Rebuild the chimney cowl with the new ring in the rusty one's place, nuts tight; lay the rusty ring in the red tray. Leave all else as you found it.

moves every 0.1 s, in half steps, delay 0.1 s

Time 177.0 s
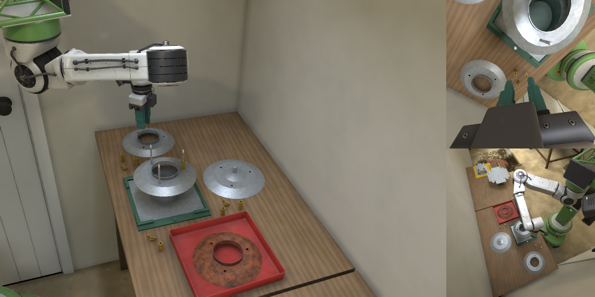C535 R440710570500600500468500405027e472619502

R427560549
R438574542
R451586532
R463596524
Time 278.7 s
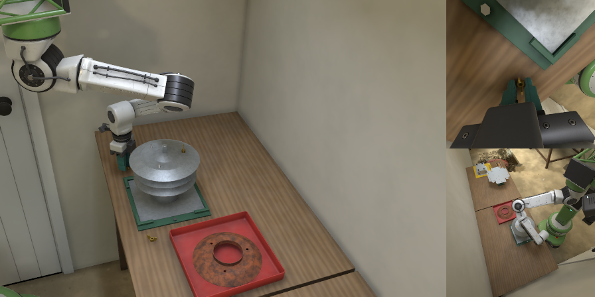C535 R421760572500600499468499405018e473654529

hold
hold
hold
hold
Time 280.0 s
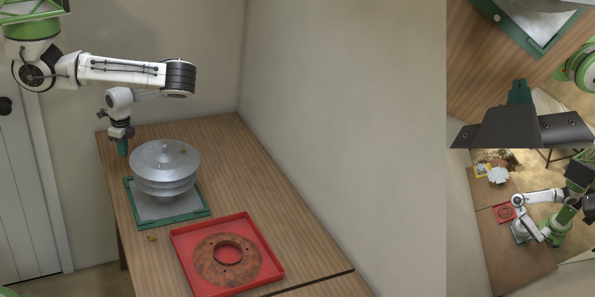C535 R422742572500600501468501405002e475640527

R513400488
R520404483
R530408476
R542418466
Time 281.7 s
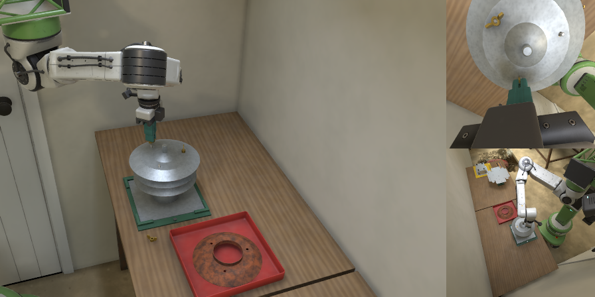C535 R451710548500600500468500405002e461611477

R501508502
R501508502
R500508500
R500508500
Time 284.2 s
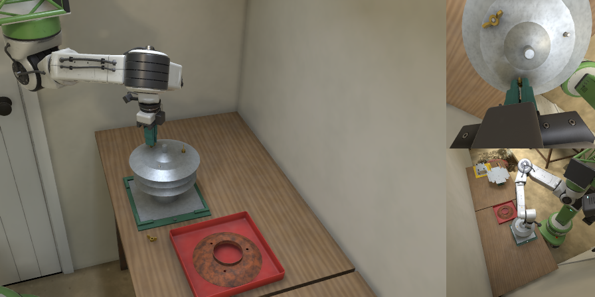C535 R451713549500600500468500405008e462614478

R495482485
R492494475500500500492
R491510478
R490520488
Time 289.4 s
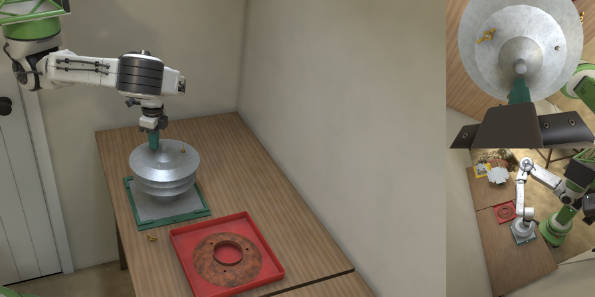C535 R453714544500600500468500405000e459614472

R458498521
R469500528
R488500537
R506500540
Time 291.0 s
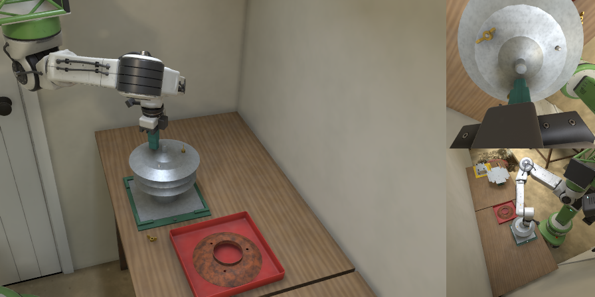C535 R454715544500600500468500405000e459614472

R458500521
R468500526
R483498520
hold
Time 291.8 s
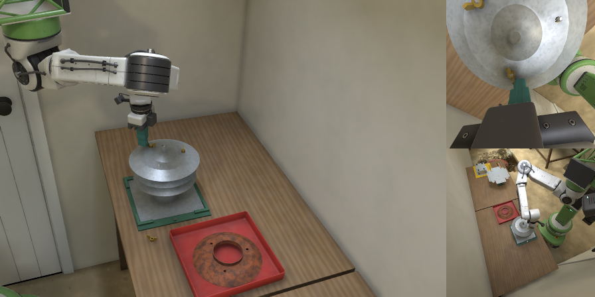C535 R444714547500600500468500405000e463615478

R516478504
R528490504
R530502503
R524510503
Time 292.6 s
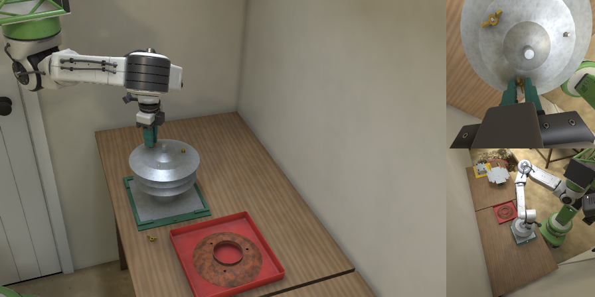C535 R451714549500600500468500405018e462615478

hold
R500500500500500500482
hold
hold
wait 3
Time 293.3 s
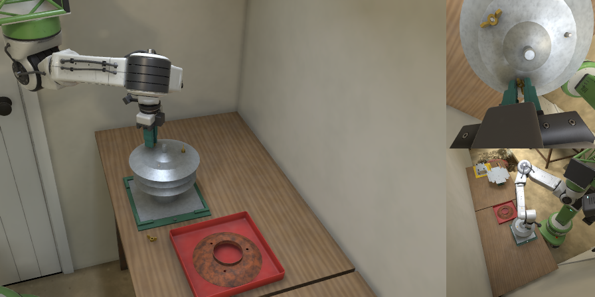C535 R451715549500600500468500405011e463616478

hold
hold
hold
hold
R499498498500544500500
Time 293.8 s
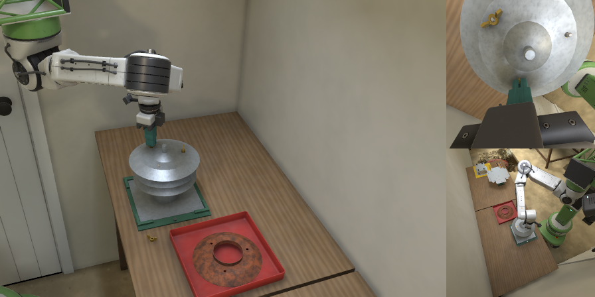C535 R451715549500600500468500405002e463616478

R499498498500590500500
R499498498500610500500
R500498500500612500500
R500498500500612500500
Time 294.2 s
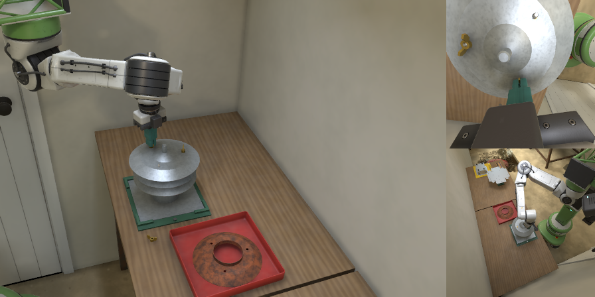C535 R451715549500600500425500433002e462617477

R500498500500608500500
R500498500500582500500
R500498500500556500500
R500500500500488500500
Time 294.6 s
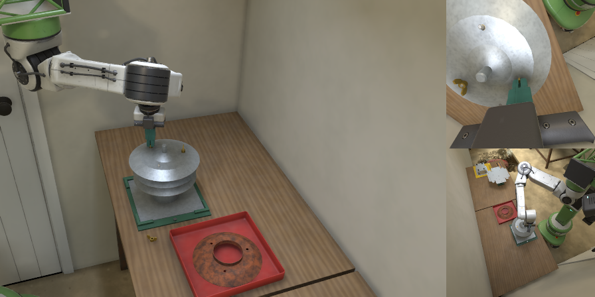C535 R451715549500600500400500503002e462620476

hold
hold
hold
hold
R500500500500498500516
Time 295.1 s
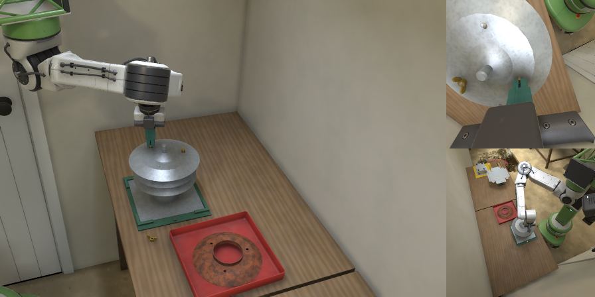C535 R451715549500600499400500495002e462619476

hold
hold
hold
hold
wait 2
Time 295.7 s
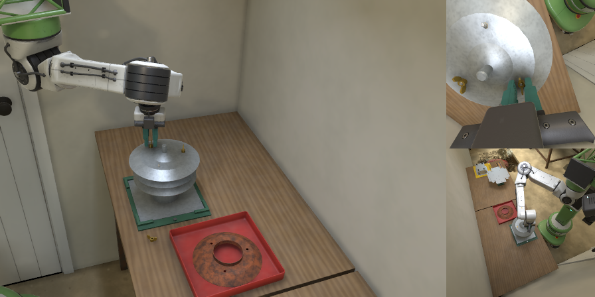C535 R451715549500600500400500494018e462619476

hold
R499476498500498500500
R500454494502494499500
R503446474502484499500
R506452450500474500500
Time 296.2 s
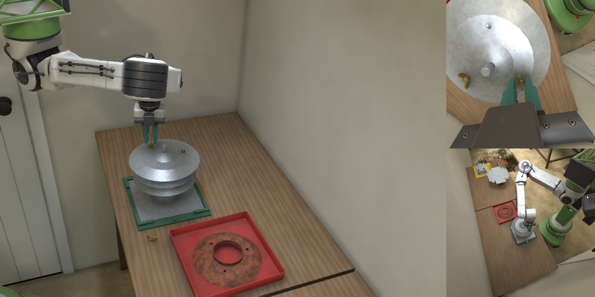C535 R451712549500600500400500493018e461616474

R510468424500468500500
R513484404500466500500
R514496395500466500500
R512500394500466500500
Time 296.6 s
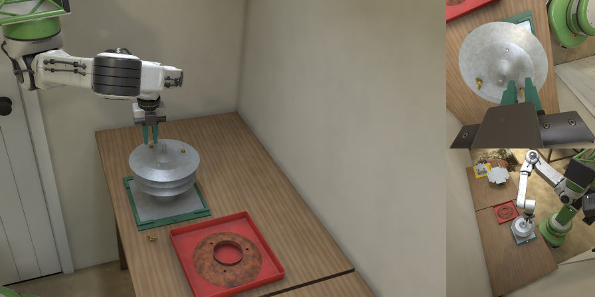C535 R453703533500600500404500471018e446609459

R513500393500466500500
R514502395498464501500
R512514402498464501500
R511528413500464500500
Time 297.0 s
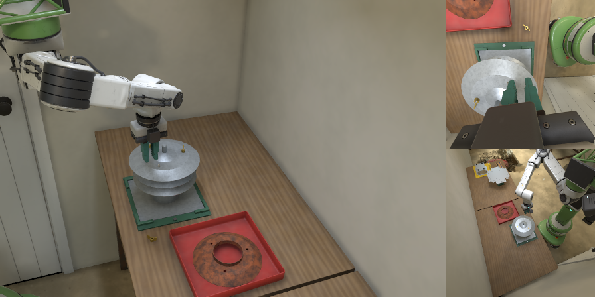C535 R456703511500600500415500447018e425607444

R509548426499464498500
R507564441499464498500
R505580455500464500500
R505590463498464501500
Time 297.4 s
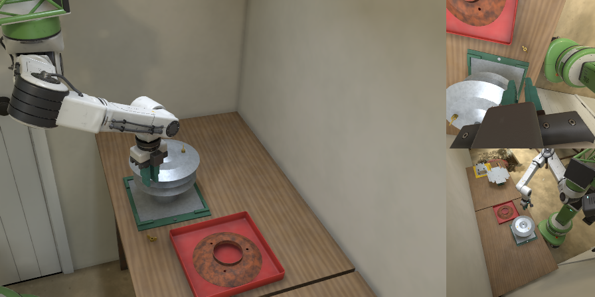C535 R458713494500600500432500427018e415614437

R504598474498466501500
R502600480500468500500
R500600487499470498500
R500596494499472498500
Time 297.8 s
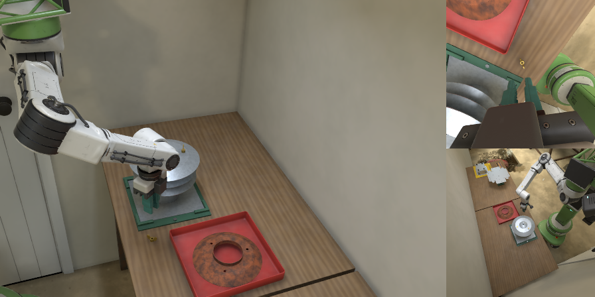C535 R459731488499600500450500414018e417628435

R499576498500478500500e514554504
R499552496500486500500e506544505
R499526498
R500508500500498500500
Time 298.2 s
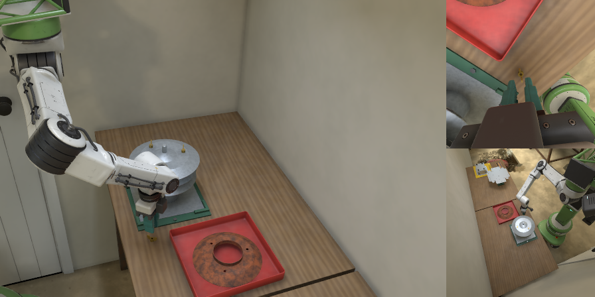C535 R459750487500600500467500405018e420640436

hold
hold
R500516500
R500534500
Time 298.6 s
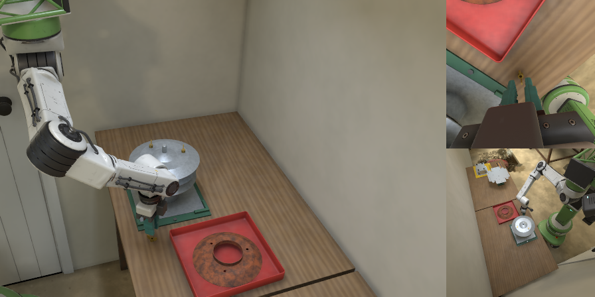C535 R459752487500600500468500405018e420641436

R501540502
R500534500
R498520501
R500506500499500498500
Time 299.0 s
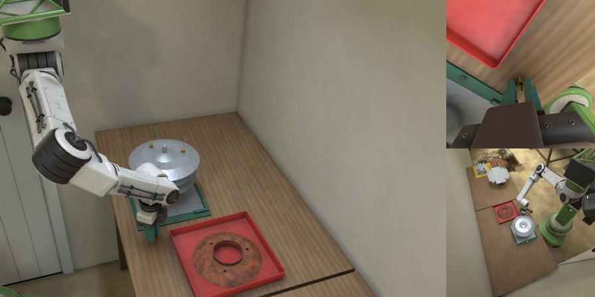C535 R459760487499600500468500405018e421646437

hold
R500498500500500500482
hold
hold
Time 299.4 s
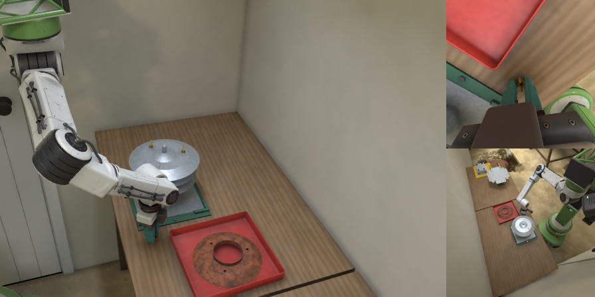C535 R459760487500600500468500405018e421647437

R500500500
hold
hold
hold
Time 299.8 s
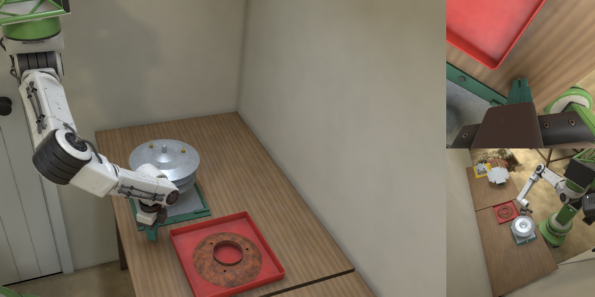C535 R459760487500600500468500405002e422647437

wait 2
R500476500
R500448500
R500422500e486442490
R498408501e485432492
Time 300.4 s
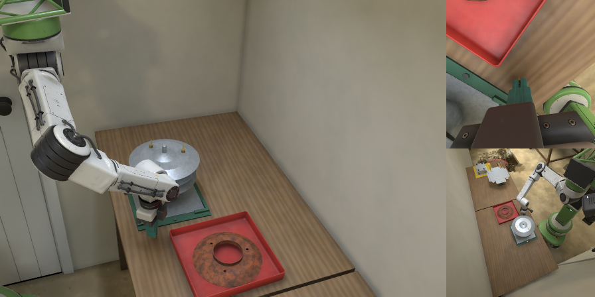C535 R459755487500600500468500405002e421642437

R499396504e484422495
R501390510e485418500
R501388518e487418504
R502392527e493424511
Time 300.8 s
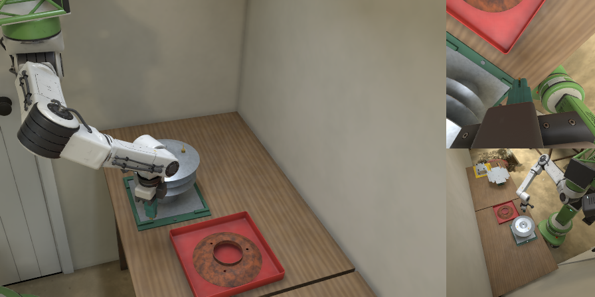C535 R459733488500600500468500405002e417626435

R502398541e503430516
R504406555
R505426578
R506450596
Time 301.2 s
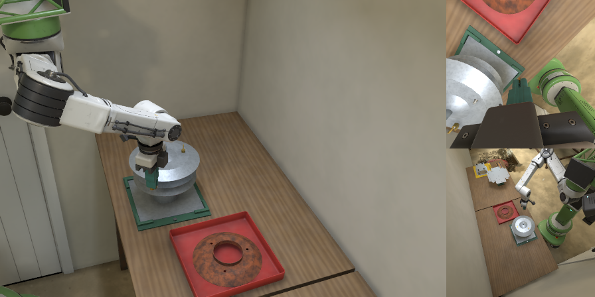C535 R459711496500600500468500405002e418610439

R507480605
R508504600
R504522574
R503530543
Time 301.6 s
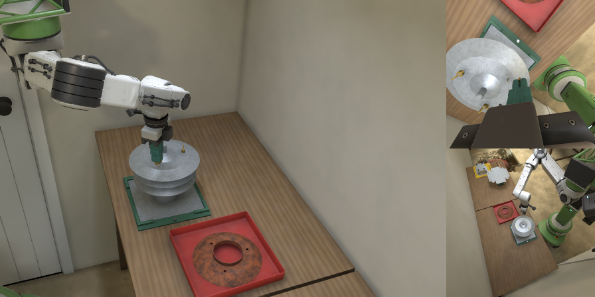C535 R461705515500600500468500405002e435608449

R501522516
hold
R500500500
hold
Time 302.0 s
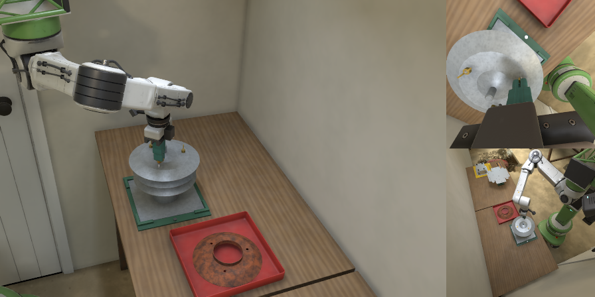C535 R461710523500600500468500405002e441612453

hold
R500502500
R500506500
R500510500
R498510501
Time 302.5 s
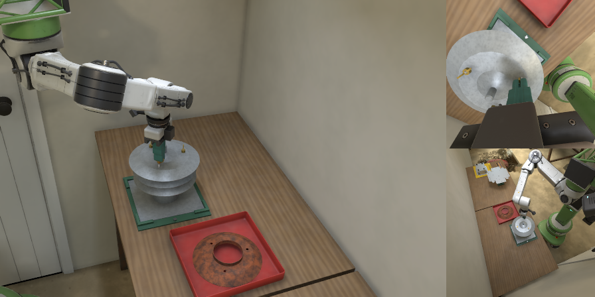C535 R461710523500600500468500405002e442612453

R498508501
R500508500
R500508500
R500506500
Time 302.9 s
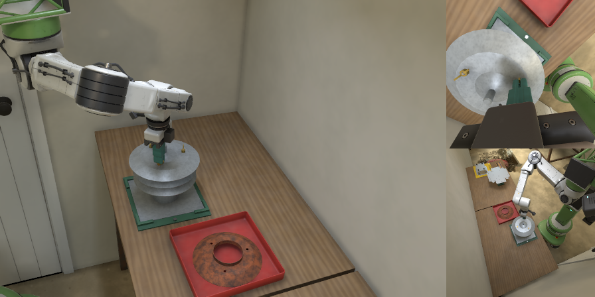C535 R461713523500600500468500405002e442614453

R500504500
hold
hold
hold
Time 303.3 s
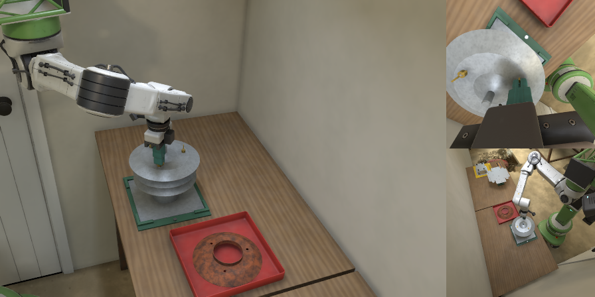C535 R461714523500600500468500405002e443615453

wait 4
R500500500500500500510
R500500500500500500507
hold
hold
hold
R500498500
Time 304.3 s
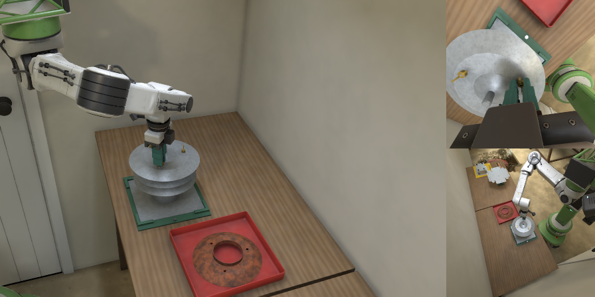C535 R461714523500600500468500405012e443615453

hold
hold
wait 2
R500488500
R498478499
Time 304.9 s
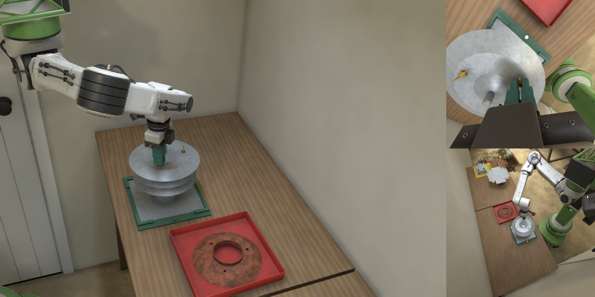C535 R461713523500600500468500405008e443615453

R493482485
R490494474500500500492
R491510478
R493520490
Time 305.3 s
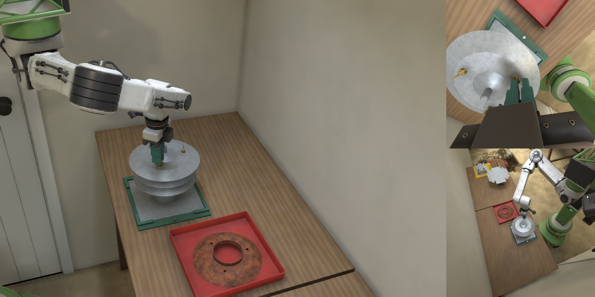C535 R460710520500600500468500405008e439612451

R480518508
R466508527
R478504538
R502502539
